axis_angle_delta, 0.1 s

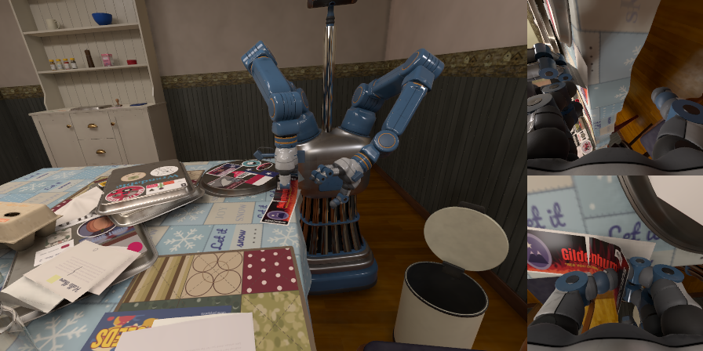R 551 -295 794, 1 0 -100, -96 29 -1, 0, tips 0 -7 106, 15 12 106, -15 9 109. L 528 -169 755, 18 -83 -53, -11 52 -85, 89, tips 0 57 116, 15 -55 118, -15 -55 117. Camera 1192 -394 1092, -92 5 -38, 8 99 -6

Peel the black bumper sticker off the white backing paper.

right position: -0.5 0.8 0.1; rotation: 0.04 0.07 -1.00 6.5; thumb: 0.0 0.7 -0.5; index: 0.0 -0.7 -0.6; middle: 0.1 -0.9 -0.7
left position: 0.0 -0.1 0.1; gripper: 9.0; thumb: 0.0 0.0 0.0; index: 0.0 0.0 0.0; middle: 0.0 0.0 0.0
